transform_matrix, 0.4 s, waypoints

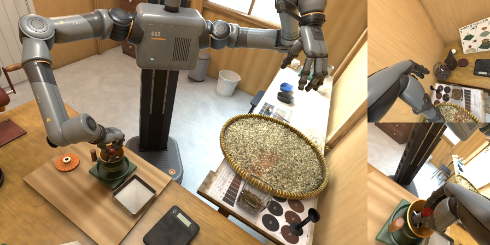R 451 -246 889, 1 1 -100, -68 74 0, 19, tips 15 29 123, 25 64 124, 6 64 125, -14 43 56. L 523 305 1282, 0 0 -100, -100 0 0, 96, tips 17 13 122, 29 -106 123, 6 -107 125, -18 -107 121. Base. Camera 1018 -179 1557, -71 25 -66, 19 97 16
right matrix: -0.737 -0.676 0.006 0.451 -0.676 0.737 0.006 -0.246 -0.009 0.000 -1.000 0.889; gripper: 0.019; thumb: 0.015 0.029 0.123; index: 0.025 0.064 0.124; middle: 0.006 0.064 0.125; ring: -0.014 0.043 0.056
left matrix: -0.001 -1.000 0.000 0.523 -1.000 0.001 0.000 0.305 0.000 0.000 -1.000 1.282; gripper: 0.096; thumb: 0.017 0.013 0.122; index: 0.029 -0.106 0.123; middle: 0.006 -0.107 0.125; ring: -0.018 -0.107 0.121
base: 0.000 0.000 0.000

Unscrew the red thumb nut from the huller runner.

right matrix: 0.048 -0.999 0.009 0.453 -0.999 -0.048 0.007 -0.244 -0.006 -0.009 -1.000 0.887; gripper: 0.003; thumb: 0.020 0.056 0.113; index: 0.024 0.051 0.120; middle: 0.006 0.051 0.119; ring: -0.013 0.043 0.056
left matrix: -0.001 -1.000 0.000 0.523 -1.000 0.001 -0.001 0.306 0.001 0.000 -1.000 1.281
